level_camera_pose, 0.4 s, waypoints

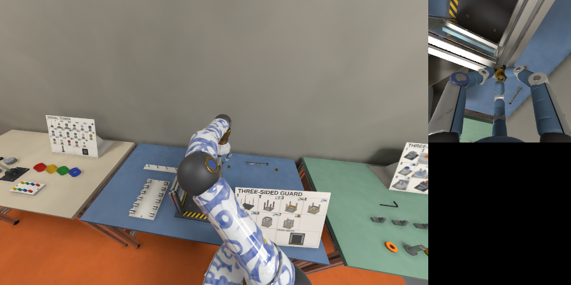R 35 595 502, -1 100 0, 23 0 97, 21, tips 0 -19 147, 16 9 147, -16 9 147. Base. Camera 854, 0 67 74, 100 0 0
R509649376499600500523500597021t500500500i500500500m500500500 B500500500

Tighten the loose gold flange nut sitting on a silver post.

R509649376500600500436500577021t500501500i500501500
